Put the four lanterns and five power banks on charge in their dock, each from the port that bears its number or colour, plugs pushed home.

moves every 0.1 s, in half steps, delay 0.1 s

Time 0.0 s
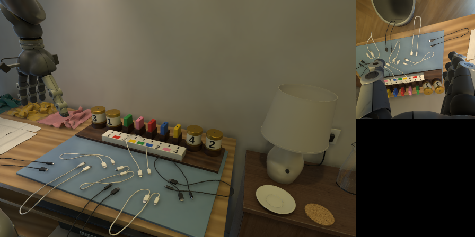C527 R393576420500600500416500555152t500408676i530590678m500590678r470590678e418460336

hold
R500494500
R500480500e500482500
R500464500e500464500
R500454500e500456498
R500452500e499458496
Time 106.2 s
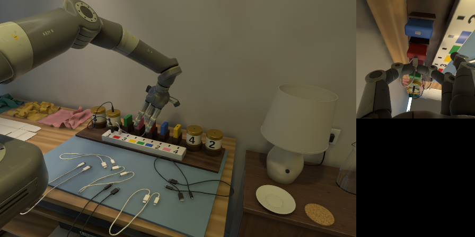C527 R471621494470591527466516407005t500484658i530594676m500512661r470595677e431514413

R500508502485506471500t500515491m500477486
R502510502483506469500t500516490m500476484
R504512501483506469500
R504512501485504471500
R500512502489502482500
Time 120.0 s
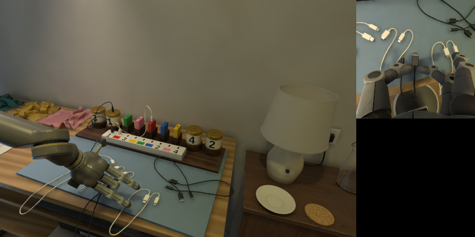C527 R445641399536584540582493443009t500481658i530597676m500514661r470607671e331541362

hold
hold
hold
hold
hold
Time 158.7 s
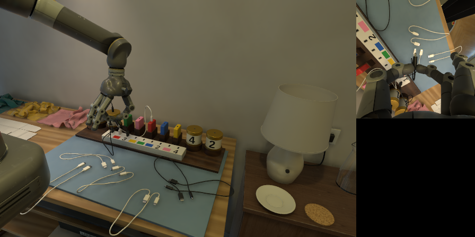C527 R440604450494599484425485436003t500484659i530595677m500510661r470595676e378491402

R476494599520472504500e514512511
R478494600520472504500e514516513
R478494602520472504500
R477496604520474502500
R478500602518476499500
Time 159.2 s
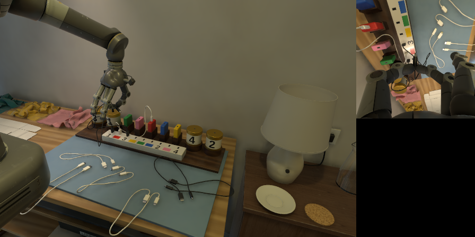C527 R433602479492600499446495416003t500484659i530595677m500510661r470595676e383495405

R478506600516476499500
R479526596514480500500
R481550584514484500500
R487578561510488500500
R491592537506492499500
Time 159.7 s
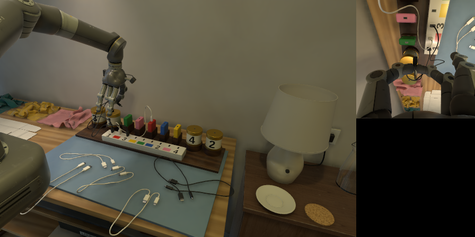C527 R427610504492599510464506407003t500484659i530595677m500510661r470595676e391508412

R497576516
R499550504504500501500
R502528498
R505518495t500508495i500499500m500488493r500499500
R513510494t500506497m500492496r500499501
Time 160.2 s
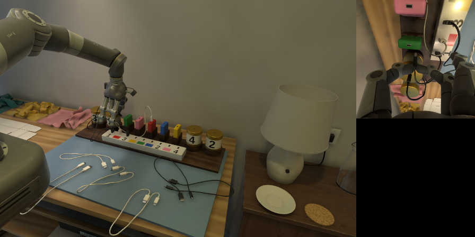C527 R426625507492599512466508406003t500484659i530594677m500510661r470595676e394521415

R520504491m500491495
R524498490i500501500
R524494492
R519496493
R513498494
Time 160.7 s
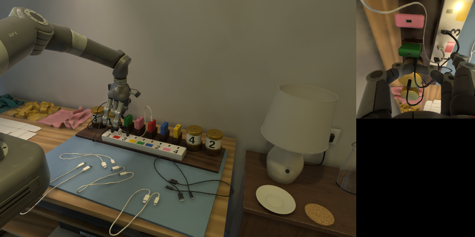C527 R432625506492599512466509406003t500485659i530595677m500510661r470594677e396520415

R507498495
R504496499
R500484500
R500468500
R498456500
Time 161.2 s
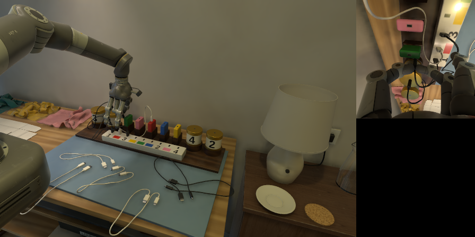C527 R433623505492599512466509406003t500485659i530595677m500510661r470594677e396519415

R498454500500502500500
R498454500500508500500
R496454501500512502500
R496454501500514502500
R495454503500516502500
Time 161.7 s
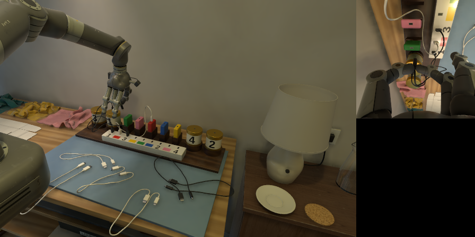C527 R432610505492599513459509409003t500485659i530595677m500510661r470594677e394511413

R480458509501522504500
R462462518501528504500t500506496r500501499
R449478523501530504500t500507496m500489494
R442494526501532504500t500508495m500488493
R442502528501534506500t500509494m500486492
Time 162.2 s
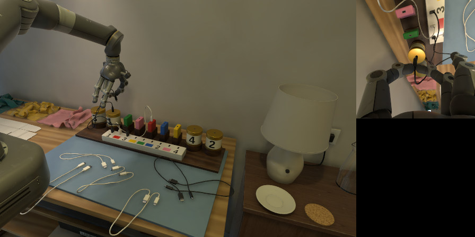C527 R423601509492598516438508422003t500485659i530595677m500510661r470594676e391506411

R442500528501532506500t500510494m500485491
R442500526501532506500m500484490
R442500526503532507500t500510493
R440504528503532507500
R442510528503530509500
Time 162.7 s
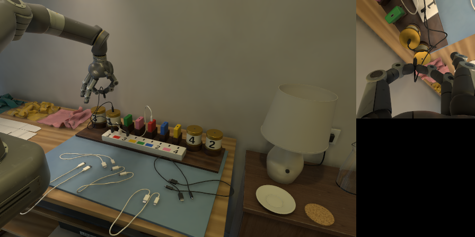C527 R407601517492598520416504446003t500485659i530595677m500510661r470595676e386510411

R455522522501524506500
R469530515501518504500
R480534509501514504500
R487530506502510502500
R491530504502506502500
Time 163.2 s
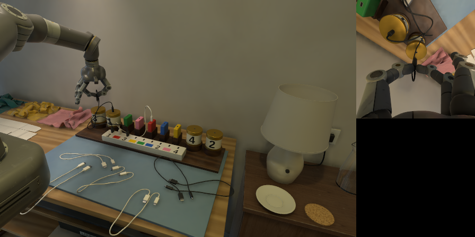C527 R397608522492597522407500464003t500485659i530595677m500511661r470595676e384517412

R493528505502504502500t500509494m500486491
R497524504t500506496i500499500m500490494r500499501
R498514502m500491495
R500506500r500499500
R500504498
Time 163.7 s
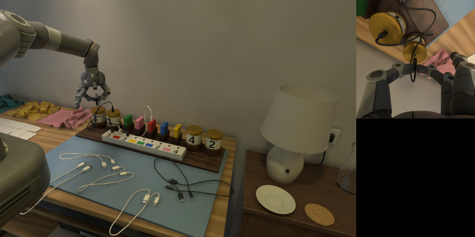C527 R395614523492597523406500466003t500485659i530593677m500511661r470594677e384522413

R500504498i500501499
hold
hold
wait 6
R502502502t500507495i500501500m500488493r500502500
R502504502502500500500t500508495m500487492
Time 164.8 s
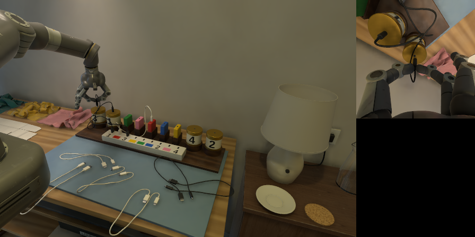C527 R395615523491597523406500466003t500485659i530594676m500511661r470594676e384522413

R502506502r500501500
R500504500i500499500r500499500
R500504500
R500504500
hold
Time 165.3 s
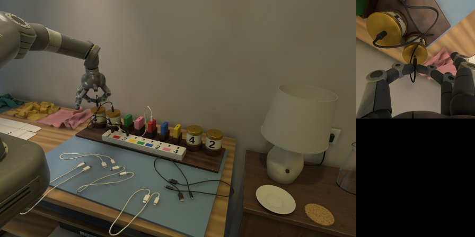C527 R396616523491597524406500466003t500485659i530594676m500510661r470594676e384523413

hold
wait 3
R500502500
hold
R502502498
R502502500
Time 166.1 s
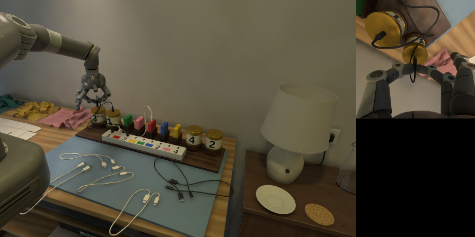C527 R396617523491597524406500466003t500485659i530594676m500510661r470594676e384523413

R500502500
R500504498
R501504496
R503506496t500509495m500486492
R502508498t500510494m500483490
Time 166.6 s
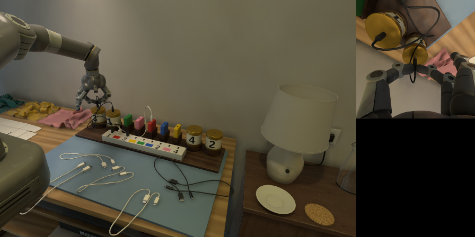C527 R396618523491597524406500466003t500485659i530594676m500511661r470594676e384523413

Rt500512493m500481488
R500506498t500513492m500479487
Rt500515491m500477485
Rt500516490m500475483
Rt500518488i500501500m500472479r500501500
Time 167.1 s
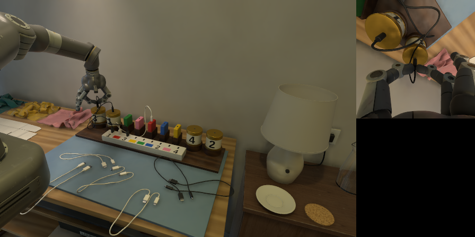C527 R396618523491597524406500466003t500485659i530594676m500511661r470594676e383523413

R500510498498500500500t500523483m500465471
R500516498496500499500t500524482
R500520498494500499500m500464470r500499500
R500522498494500499500
R502526498494500499500i500499500
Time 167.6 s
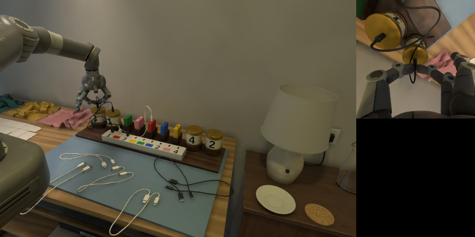C527 R396619523492597522406500466003t500485659i530595676m500511661r470595676e385525414

R503530496494500499500
R500522500496500499500
R500522500
R500522502
R500524502
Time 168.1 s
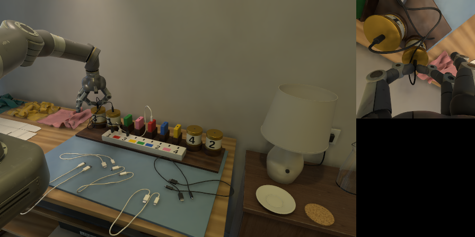C527 R396620523493598520406500466003t500485659i530594676m500511661r470594676e388528415

hold
R500524498
hold
R503524496
hold
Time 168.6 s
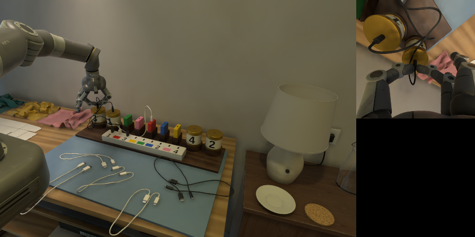C527 R396620523493598520406500466003t500485659i530594676m500511661r470594676e387528414

hold
R500518498i500501500m500464471
R500512500t500517488i500508497m500473480r500508496
R500506500t500503495i500516491m500493493r500520489
R502498498t500493499i500522487m500508499r500524486
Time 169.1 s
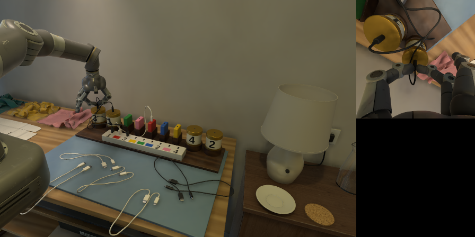C527 R396620522493598520406500466003t500485659i530599674m500511661r470598674e387528414

R506490489t500491499i500519487m500512499r500520487
R508478477t500491501i500514490m500513501r500513490
R510472469t500495501i500508493m500506501
R510470469t500499500i500505496
R507472481m500499500
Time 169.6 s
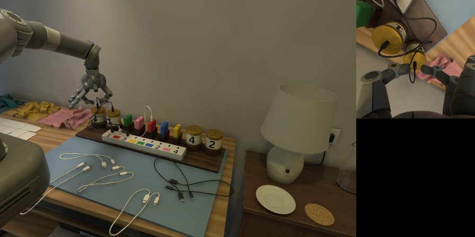C527 R398616517493598520406500466023t500476658i530623659m500522660r470624658e382521412

R504474491i500503497
R503484496i500502498
hold
hold
hold
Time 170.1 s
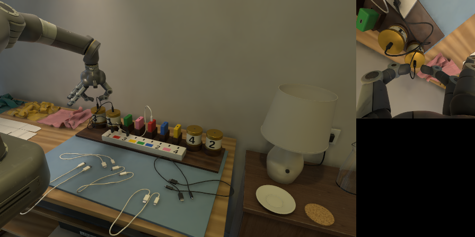C527 R399611515493598519406500466022t500477658i530623659m500522660r470624657e380515411

hold
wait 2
R501486492
R505472481498500498500
R511462461494498497500e475466481
R518464444491496494500
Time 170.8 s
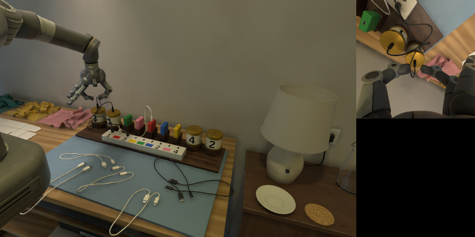C527 R399608514493598519406500466022t500477658i530623659m500522660r470624657e378512409

R525472427487494492500
R528484414483492491500
R529496408477490490500
R529506408476490488500
R530510410474490487500
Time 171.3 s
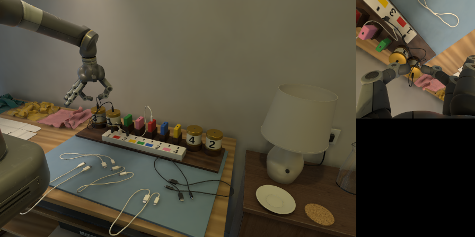C527 R406602493500600506409502460022t500477658i530623659m500522660r470625657e370502402

R529508408472490487500
R529508408472488487500
R529510408472488487500
R528516410472488489500
R530526412472490489500
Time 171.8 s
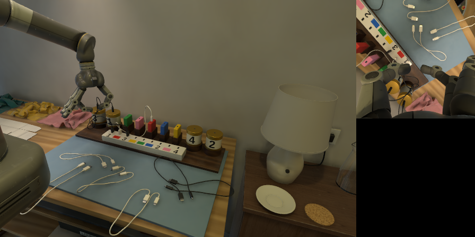C527 R414604467512598483414502450022t500477658i530623659m500522660r470625657e363500398

R526548423472490489500
R521568437473490491500
R513584460475492491500
R508594477479492494500
R504594487483494495500
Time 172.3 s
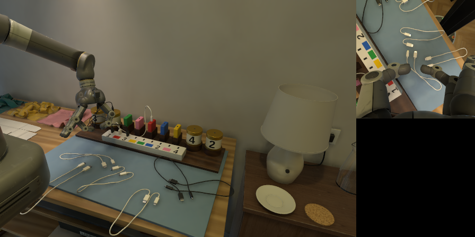C527 R421619448523589462419496442022t500477658i530623659m500522660r470625657e360511400

R501588492489496496500
R501572494
R501554496
R500536498
R500522498500500500500
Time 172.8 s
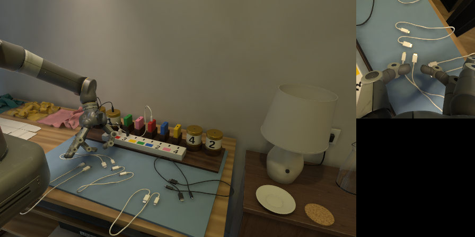C527 R422641445527585454421492440022t500477658i530623659m500522660r470625657e363529404

R500508500
hold
hold
hold
hold
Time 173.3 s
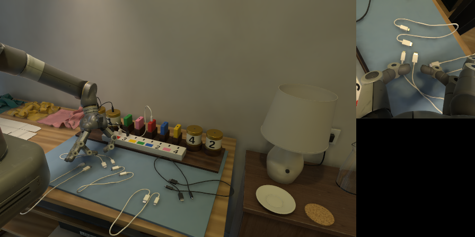C527 R422644445527585454421492440022t500477658i530623659m500522660r470625657e363531405

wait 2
R503512494
R506526491
R508532487500502500500
R506530489
R503526492
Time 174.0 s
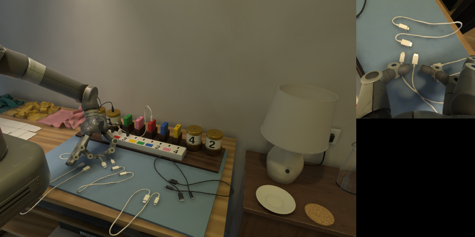C527 R423648443527584454420493440022t500477658i530623659m500522660r470625657e364534405

R501520496
R500516498
R502512500
R502506500
hold
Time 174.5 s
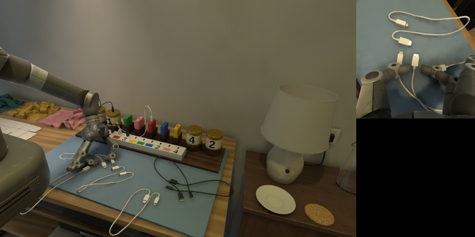C527 R423653443527585454420492440021t500477657i530623659m500522660r470625657e364537405

hold
Rt500504501i500502498m500495500
hold
Rt500504500m500495500
Rt500504500m500495500
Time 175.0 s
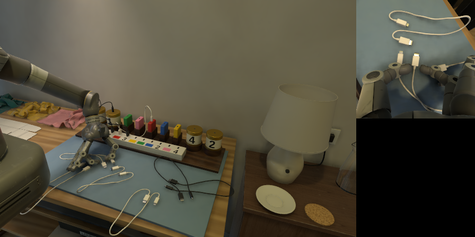C527 R423654443527585454420492440016t500479658i530622659m500518660r470625657e364537405

Rm500495500
R500502498t500504500m500495500
Rt500501499m500497499
Rt500505497i500499500m500491495r500496503
Rt500508495i500496504m500486492r500492506
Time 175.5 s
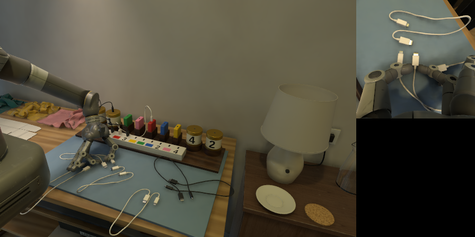C527 R423654443527585454420493440009t500482658i530622659m500514661r470625656e364537405

Rt500510495i500493506m500484491r500492507
Ri500493505
Ri500493505r500492506
Ri500493505r500492506
Ri500493505
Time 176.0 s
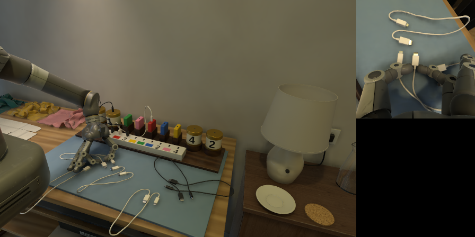C527 R423653443526585454420492440009t500482659i530612667m500514661r470623659e365537406

hold
Ri500498501r500492506
R502498498
R502486498
R502472500i500498501r500492506
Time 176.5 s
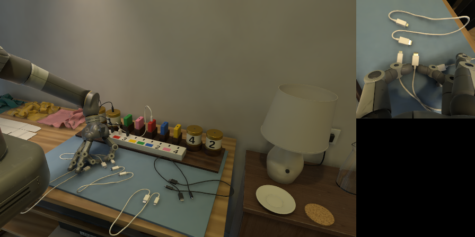C527 R423653442526585453420492440009t500481659i530606672m500514661r470621660e365537406

R502462500i500496502r500492505
R500462500r500492505
R500466500i500496502r500492505
R500472500i500496502r500492505
R500480498r500492504
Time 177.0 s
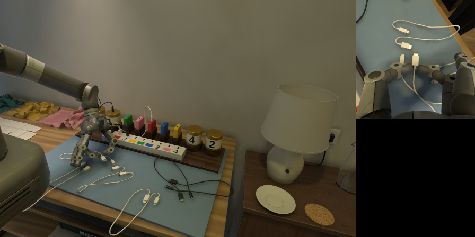C527 R423644443527585454420493440009t500481659i530602673m500514661r470608669e363530404

R500488500i500497501r500492504
Ri500497501r500493504
hold
Ri500497501r500496502
hold
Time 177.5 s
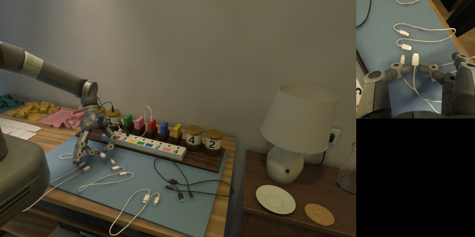C527 R423641443527585454420493440009t500481659i530597675m500514661r470597675e362528404

R502490500502500502500
R504474501503498505500e493482495
R508452503505496507500
R509434506506494511500
R515418509511492516500
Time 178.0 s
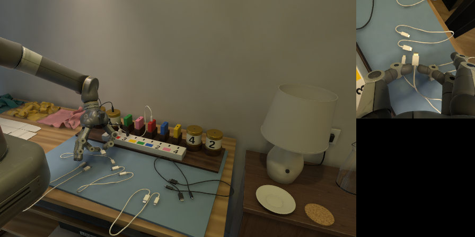C527 R424636443525586456421491439009t500481659i530595676m500514661r470595676e361524403

R519408509515488519500
R523408516517486521500
R532420524517486521500
R545436532517486521500
R554452540518486522500
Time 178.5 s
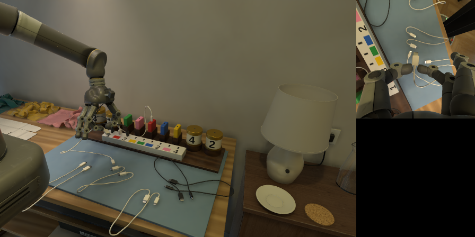C527 R430612448512595471431487429009t500481659i530595676m500514661r470595676e366501400

R557468545519486520500
R560482549521486520500
R562488550521486520500
R564492550521484518500
R564494550523484518500
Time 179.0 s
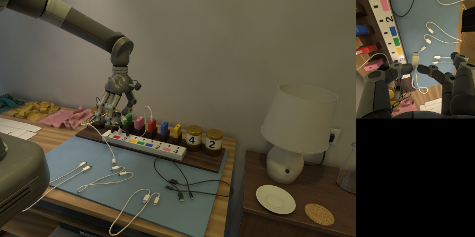C527 R445604461495599489445488418009t500481659i530595676m500514661r470595676e386492405

R564494552523486518500
R569494555523486516500
R573496560526486515500
R573508560524488514500
R571528557522488512500
